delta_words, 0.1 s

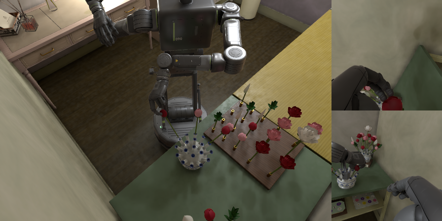R -284 673 901, 46 86 -23, -3 -25 -97, 96, tips 15 -12 123, 21 106 124, 4 106 125, -13 107 122, -28 104 102. L -44 815 542, 32 78 -54, 68 21 71, 25, tips 15 -26 124, 24 -67 125, 6 -66 125, -10 -43 56, -22 -41 51. Base. Camera 1092, -3 83 55, 100 3 0

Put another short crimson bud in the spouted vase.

R right 0 tipaway 0 L down 2 tipaway 0 close 15t501488497i499505499m499507498r500501500l501501501 B500500500
